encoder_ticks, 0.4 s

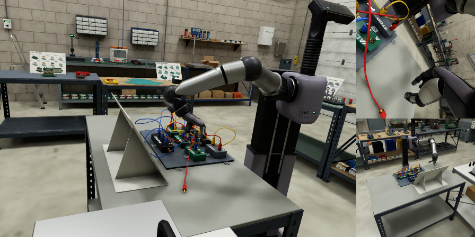R joints 121 42 -72 73 61 -103 165, 253 -541 154, 30 -1 -95, 5 100 0, 12, tips 12 22 104, 13 56 105, 5 37 62, -8 34 55. Torso joints 829. Base. Camera 1104 -745 503, -95 15 -29, 13 99 8
3422,2522,1229,2873,2747,878,3921,12,12,22,104,13,56,105,5,37,62,-8,34,55,829,0,0,2048

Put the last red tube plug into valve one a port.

3399,2713,1457,2758,2886,1006,3845,11,12,22,104,13,56,105,5,37,62,-8,34,55,830,0,0,2048
